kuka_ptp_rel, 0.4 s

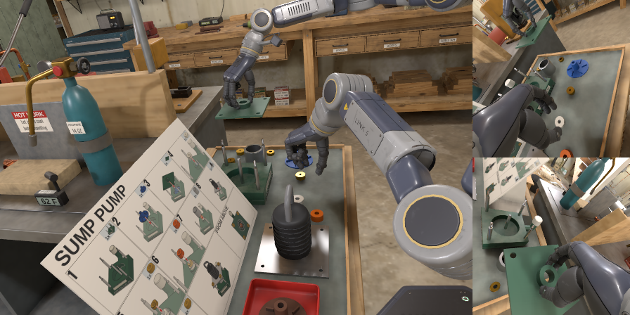R joints 59 86 -95 66 111 -53 -40, 594 -339 182, 0 0 -100, 78 63 -1, 34, tips 15 21 124, 24 71 125, 5 70 125, -10 43 56, -22 41 51. L joints 24 48 -86 104 32 -70 28, 411 -58 111, 0 1 -100, -68 73 1, 32, tips 14 -23 124, 24 -70 125, 7 -71 125, -10 -40 66, -21 -39 59. Torso joints 606. Base. Camera 441 638 546, 18 -85 -49, -98 -12 -15

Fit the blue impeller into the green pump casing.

R: PTP_REL {A1 0.02, A2 0.05, A3 -0.02, A4 0.11, A5 -0.03, A6 0.03, A7 0.10}
R: GRIP(20.0)
L: PTP_REL {A1 -21.98, A2 5.03, A3 7.62, A4 -15.86, A5 -0.83, A6 2.17, A7 7.06}
L: GRIP(31.8)
